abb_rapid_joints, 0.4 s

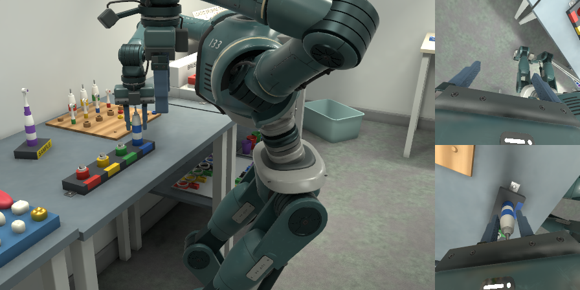R joints 98 48 -105 130 -91 79 167, 336 -158 885, 0 1 -100, -100 -7 0, 36. L joints 31 122 4 126 136 -102 33, 233 345 1138, 0 0 -100, 0 -100 0, 110. Torso joints 346. Base. Camera 199 1117 1381, -7 -91 -40, -100 8 1
T_ROB_R: MoveAbsJ [98.1,48.3,-104.8,129.6,-91.3,79.5,166.8], vmax, fine, tool0;
T_ROB_R: g_MoveTo 36.4;
T_ROB_L: MoveAbsJ [31.4,121.7,4.4,126.0,135.7,-101.6,33.0], vmax, fine, tool0;
T_ROB_L: g_MoveTo 110.0;
Set_torso [346.1];
Set_base [0.0,0.0,0.0];

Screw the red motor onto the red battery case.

T_ROB_R: MoveAbsJ [101.8,48.8,-101.3,129.9,-85.5,83.0,166.0], vmax, fine, tool0;
T_ROB_L: MoveAbsJ [31.4,121.7,4.4,126.1,135.7,-101.6,33.0], vmax, fine, tool0;
Set_base [-0.1,-0.1,0.0];
